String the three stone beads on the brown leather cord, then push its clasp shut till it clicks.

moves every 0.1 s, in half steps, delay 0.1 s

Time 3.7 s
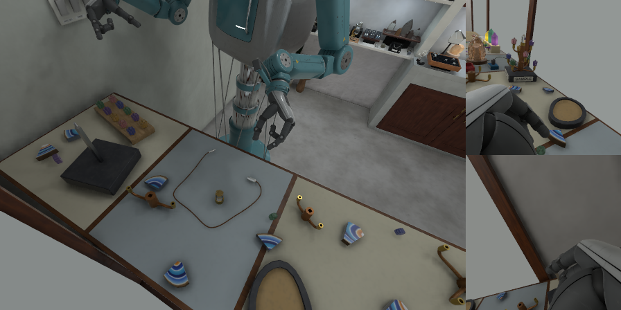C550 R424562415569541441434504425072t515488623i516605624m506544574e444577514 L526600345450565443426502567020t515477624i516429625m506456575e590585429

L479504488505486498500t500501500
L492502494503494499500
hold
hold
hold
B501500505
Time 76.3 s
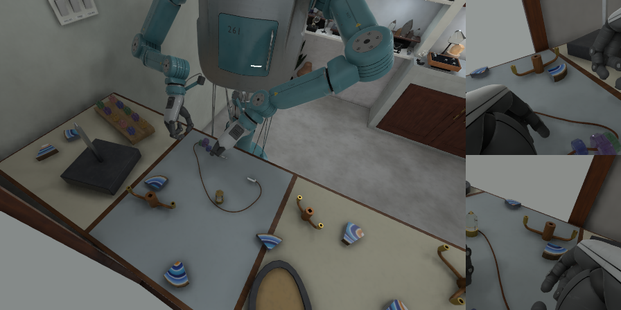C550 R469631379537590478450500413006t517531606i518562608m506543574e421600469 L498637369459588523548500588019t516477625i515429626m506457574e586553374

L558496459
R498500499 L538498472
L518500486
hold
hold
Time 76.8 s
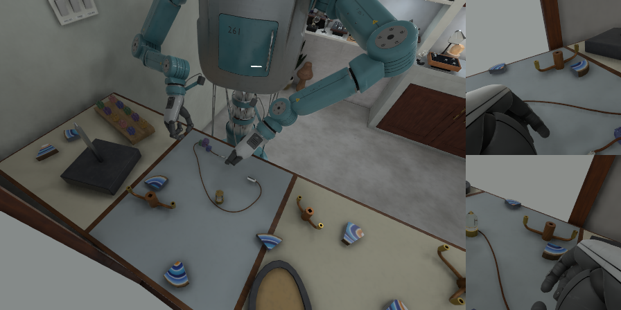C550 R469631379537590478450500413006t517531606i518562608m506543574e420601469 L508636361458588523548500588019t516476625i515429626m506457574e597550375

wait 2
Lt499504501i499495501
Lt499515501i499484501
Lt500526500i500473499
Lt500530498i500472497
Lt501523497i501480497
Lt500512497
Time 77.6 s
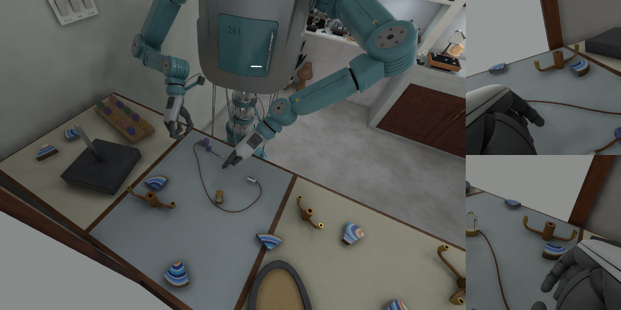C550 R469631379537590479450500413006t517531606i518562608m506543574e420601469 L508636361458588523548500588055t515500626i515404626m506457574e597550375

hold
hold
Lt500501500
hold
hold
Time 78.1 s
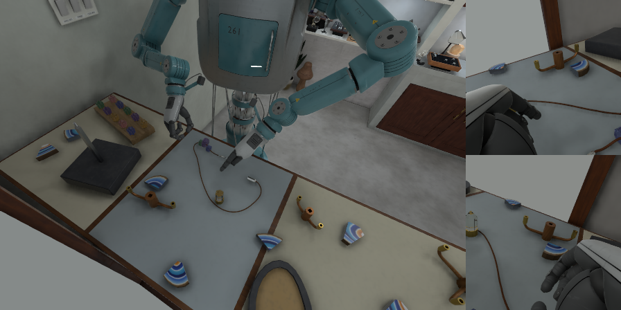C550 R469631379537590479450500413006t517531606i518562608m506543574e420601469 L508636361458588523548500588072t515512623i515395624m506457574e597550375

hold
R515506496499496497500 L505500498t500495501i500505501
R533512492497492492500 L509502495t500490501i500510501
R554520486494488486500 L512502493t500489501i500513501
R570526481491486482500 L515502492502498501500t500489500i500509499
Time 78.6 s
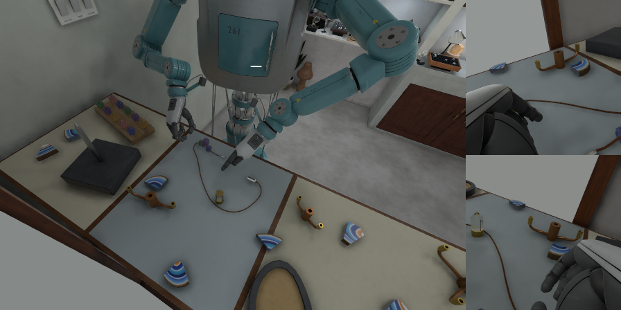C550 R474633377541589479453500412006t517531606i518562608m506543574e423602468 L510637361458588523548500588060t515505624i515404626m506457574e599550375

R577528480492484480500 L519502489t500489495i500509491
R574528481492484480500 L521504488t500488488i500511484
R554522484494488486500 L526504484t500488483i500511483
R536514491495492491500 L528506483t501491487i501509490
R518506495496496494500 L531506482t501489492i501510496
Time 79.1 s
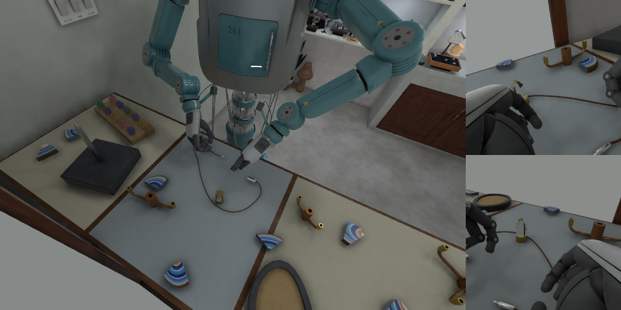C550 R492639372556580479465500406006t517531606i518562608m506543574e431607465 L515637357457587523548500588032t516486611i516422609m506457574e603550376

L531506482501498503500t501490497i501511499
L531504482t501490499i501505500
L528504483t500494500i500502500
L523504485t500500499i501503499m500500499
L520504487t499505500i500502500m500499500
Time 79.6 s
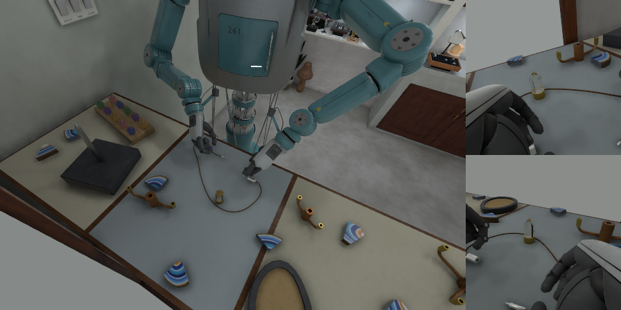C550 R493639372558578479466500406006t517531606i518562608m506543574e431607466 L523639353456587523547500588014t517474607i517432608m506457574e609551379

L518502491t501500500
L512502493t501497501m500500501
L510502494502498501500t501496500
L507502495t500496498i501505498m500500499
L506500496500500500500t500492496i502510496m500500497
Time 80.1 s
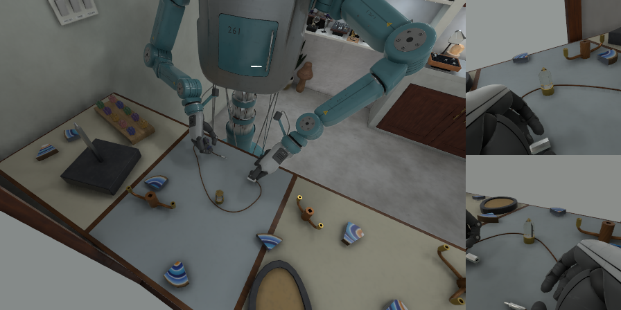C550 R493639372558578479466500406006t517531606i518562608m506543574e431607466 L527639351456587523546500589014t518473607i517434608m506457574e611552379

Lt500499500i500501500m499500500
Lt500502501i499496502m500500502
Lm500500502
hold
R508506497 L495506496
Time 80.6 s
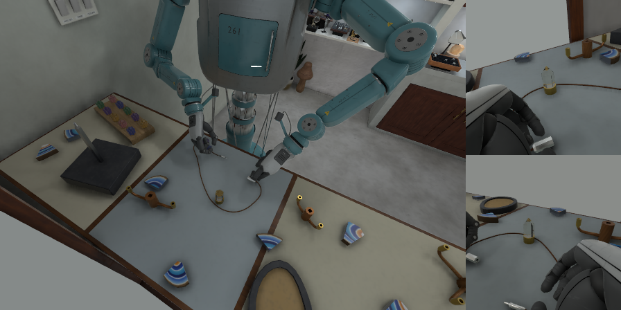C550 R493639372558578479466500406006t517531606i518562608m506543574e431607466 L527639350456587523546500589012t518472606i517435608m506457574e611551379

R519516494e516504490 L492516489
R529526490e527508486 L488528483
R536532486501502503500e537512487 L487536480
R529534490 L490534484
R513528495 L495526491
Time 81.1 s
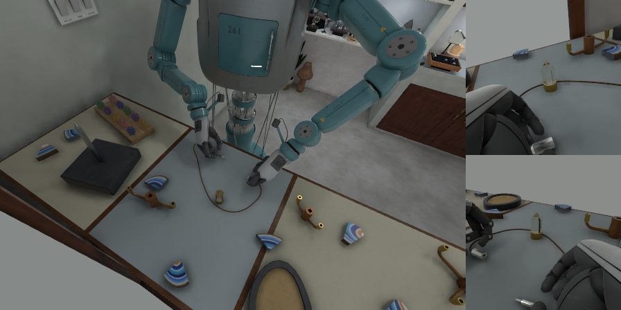C550 R500645370557579479465500406006t517531606i518562608m506543574e439609463 L525646346456586524546499589012t518472606i517434608m506457574e606558379

R503520499 L499516497
hold
hold
hold
Rt500503500i500497500 Lt500498500i500502500
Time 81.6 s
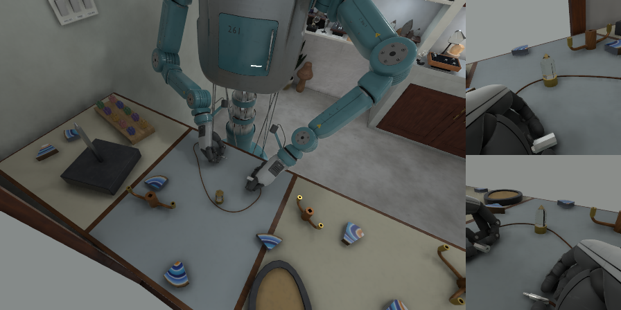C550 R500648369557579479465500406006t518531606i518562608m506543574e439609463 L525648346456587523546500589012t518472606i517434607m506457574e606560379

Rt500505500i500495500 Lt500495500i501504500
hold
Ri500495500 Li501504500
Ri501495500 Li500504501
Rt500501500i501495500 Lt499498501i500504501
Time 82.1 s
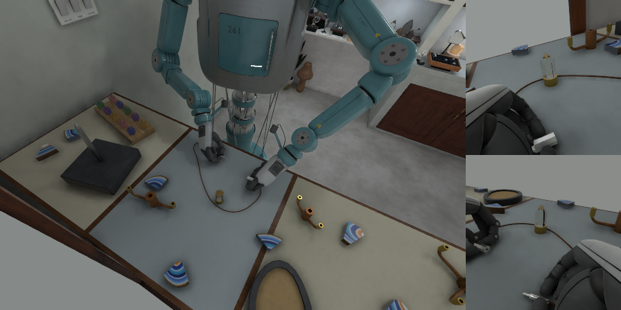C550 R500648369557579478465500406000t518536606i518558608m506543574e439609463 L525648346456587523546500589006t518468606i518438607m506457574e606560379

Rt500502500i501495500 Lt499498501i500504501
Rt499503500 Lt499497500i500505500
Rt499499500i499500500 Lt500501499i500501499
Rt499501498i500498498m500500499 Lt500499498i500502498m500500498
R499502502t500503498i501496497m500500497 L499504502t501497498i501503498m500500497
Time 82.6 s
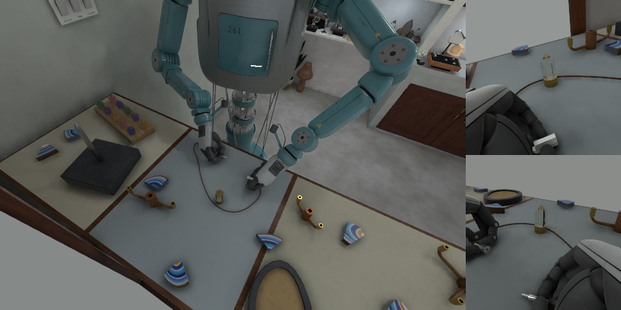C550 R500648369557579479465500406000t518537607i519553608m506543574e439609463 L524648346456587523546500589003t518467607i518442608m506457574e606559379

R500494500500502500500 L490498506499500497500t500497499m500500497
R498486495501504498500m500500497 L479492512496502494500t500497499i500504499m500500497
R497484479499514497500t500502499i500498499m500500497 L461490516495504488500m500500497e455470478
R495490464498524495500m500500497 L450494520492506485500t500499500i500502499m500500497e435464473
R495498460498528495500 L447496523490506484500m500500497
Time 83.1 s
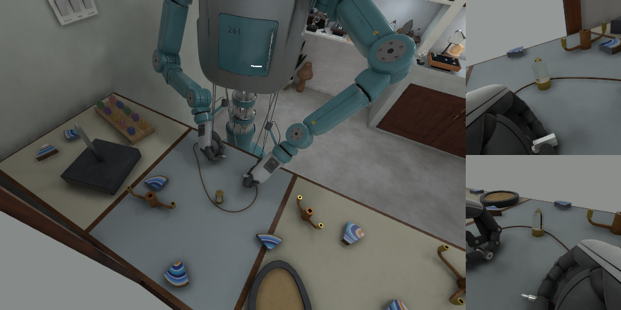C550 R500646367557579476461500408000t518536606i520553608m506543570e441610462 L520647348460589522548500588002t518466606i518443608m506456570e601556377

R498500459498528495500m500501499 L452498521492504485500
R507504468497520496500 L465500516495502491500
R514508480 L478502514e482504500
R512506490 L490502506e499508502
R505502498 L496500503e500504500
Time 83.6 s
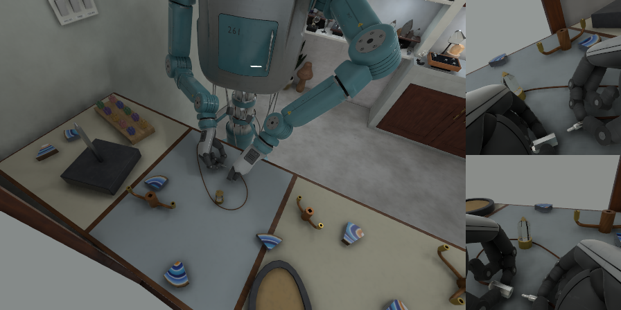C550 R501647358554576464444501417000t518536606i519553608m506544568e454612460 L510647353469593518550500586002t518466606i518442608m506456567e588552374

hold
R500500500 Lm500500501
hold
Lt500497498i501504498
Lt500494497i501507497m500499499e504504502
L500500500498500499500t500493496i501508496m500499498
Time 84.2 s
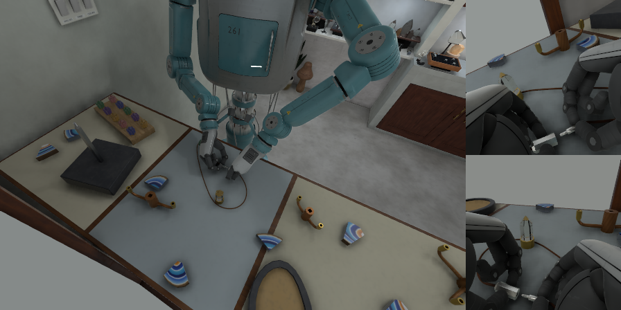C550 R501647357554576464444500417000t518536606i519553608m506544568e454612460 L509647353469593518550500586002t518466606i519443608m506457568e588553374

Lt501493497m500500497e507508504
Lt501492497m500500497
hold
Lm500499498
hold
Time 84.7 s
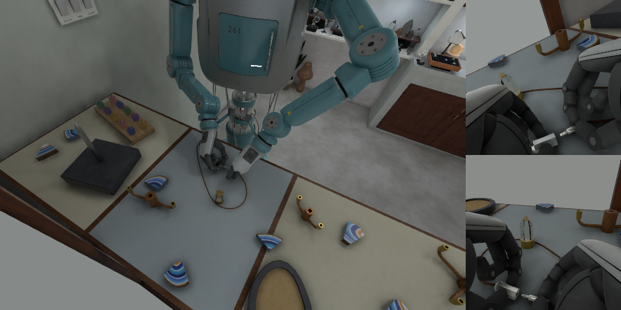C550 R501647358554576464444501417000t518536606i519553608m506544568e454612460 L509647353470594517550501586001t518465606i518443608m506455563e589554374

hold
R503502499499506497500
R504504500497510496500
R507504499497508496500
R508502497497504496500
R506502496497502496500
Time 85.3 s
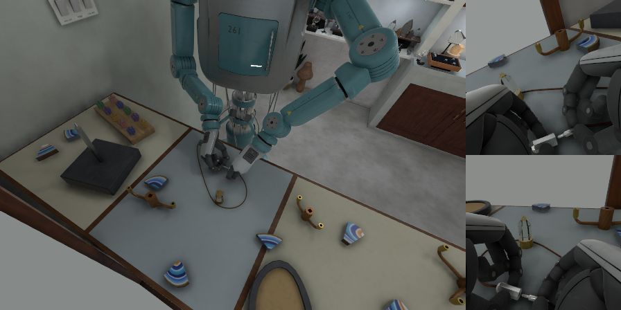C550 R503647357554574460440501420000t518536606i519553608m506544568e458613461 L510647353470594517550501586002t518465606i518443608m506455563e589554374

R504502495498502495500
R504504497495500491500
R503504499494500490500
R502502501495500493500
hold
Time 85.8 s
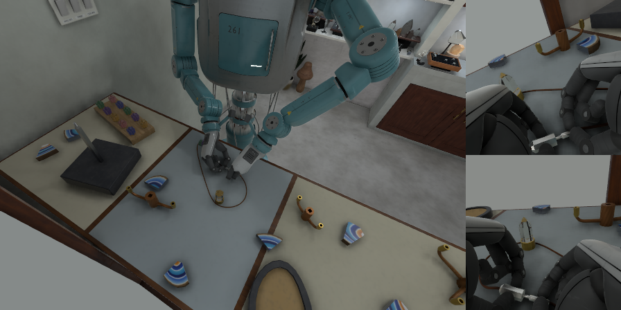C550 R503648356558569457440501420000t518536606i519553608m506544568e458613462 L510647353470594517550501586002t517465606i518443608m506455563e589553374

R501502498i500497499
Rm500500499
Rt501503499m500500498
Rt501507497i501493496
Rt502513493i503488492
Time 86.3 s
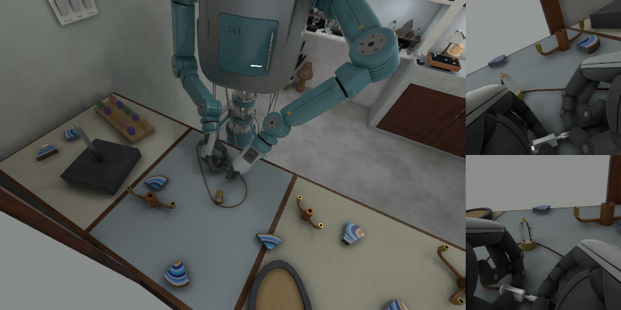C550 R504648356559568457440501420000t518536606i519553608m506544567e458613463 L510647353470594517550501586002t517465606i518443608m506455563e589554374

Rt502516491i503485489m500500498
hold
R504502497t503517491m500501498 Lt502491496i502509495
R507502495m500501498 Lt502489495i502511494
R511502492i503484489 Lt502488494i503512493
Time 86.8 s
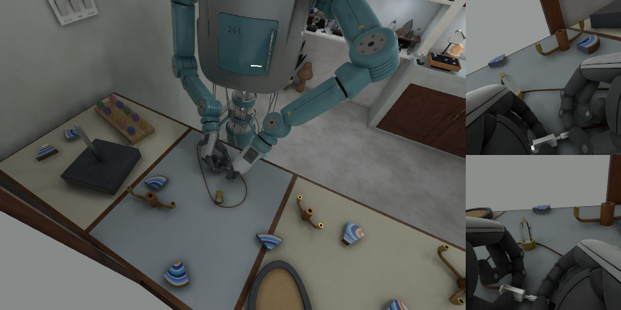C550 R504648356559568457440501420000t518537606i520553608m506545564e458613462 L510647353470594517550501586001t517465606i518443608m506455563e589553374

R513502491 Lt502486493i503514492
R515504492 Lt503485492i504515491
R518504491 Lt503484491i503516490
R519504489
R519504489 Lt504484491
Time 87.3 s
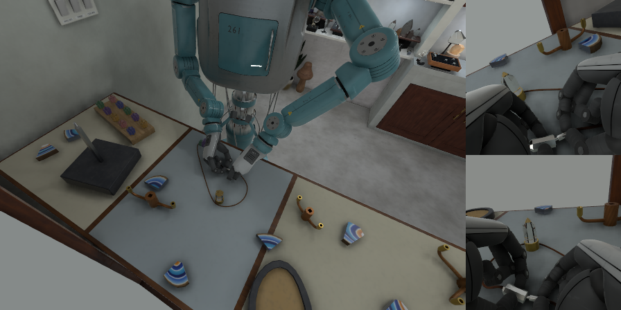C550 R505648355559568456440501420000t518537605i519553608m506545563e460613461 L510647352470594517550501587001t516465606i519443608m506455563e590553374

R517504493 L493498505
hold
Lt505485492i503517488
R511506496
Re502500492
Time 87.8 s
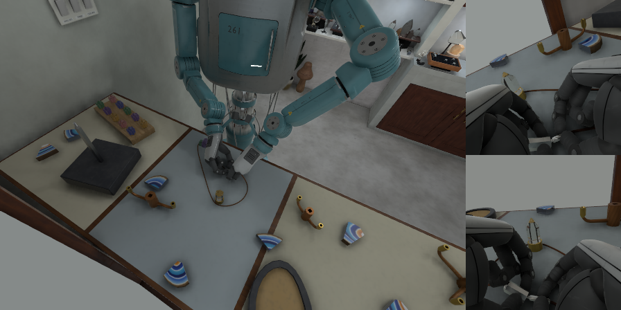C550 R507648354559568456440501420000t518537605i519553608m506545563e461613460 L510647352470594517550501587001t516465606i518443609m506455563e590553374

hold
hold
R504504500 L496500503503502504500
R502504501 L502500501505502507500
R502504501 L503502499512500517500
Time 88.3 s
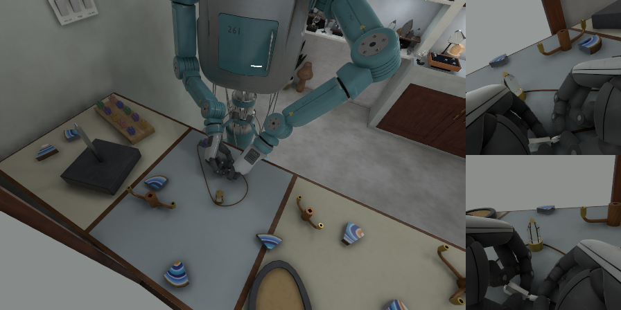C550 R507648354559568457440501420000t518537605i519553608m506545563e460613460 L510647352468593519551500586001t517465606i518443609m506455563e591554374

L500502500515500523500
L500500500515500523500
L500500500511500519500
hold
hold
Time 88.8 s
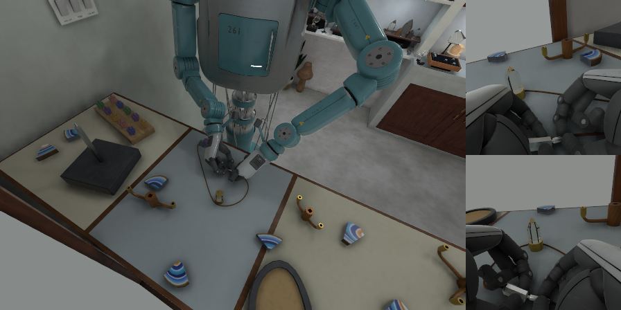C550 R507648354559568457440501420000t518537606i519553609m506545563e460613460 L510647352453584528550499586001t517465606i518443609m506455563e598562378

Rt503515492i504483487
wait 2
Lt502492497i502509495
Lt500501500i500501500
Li500499500
Lt500502500i500498500
